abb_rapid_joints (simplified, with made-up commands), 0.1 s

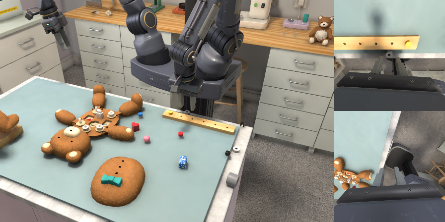R joints 10 13 -13 95 -6 77 40, 380 -357 185, -12 23 -97, -87 -50 0, 28. L joints -22 28 -19 122 -14 46 18, 329 182 49, -20 -1 -98, 3 -100 0, 35. Torso joints 523. Base. Camera 1127 583 625, -71 -43 -56, -52 85 0
T_ROB_R: MoveAbsJ [10.0,12.7,-13.0,94.9,-6.5,76.7,40.3], v10, fine, tool0;
T_ROB_R: g_MoveTo 28.4;
T_ROB_L: MoveAbsJ [-21.6,27.9,-19.0,121.9,-13.6,45.7,18.4], v10, fine, tool0;
T_ROB_L: g_MoveTo 34.7;
Set_torso [522.8];
Set_base [0.0,0.0,0.0];

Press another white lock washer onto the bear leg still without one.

T_ROB_L: MoveAbsJ [-19.8,31.5,-18.7,121.6,-13.2,42.6,17.6], v150, fine, tool0;
Set_base [0.0,-0.1,0.0];
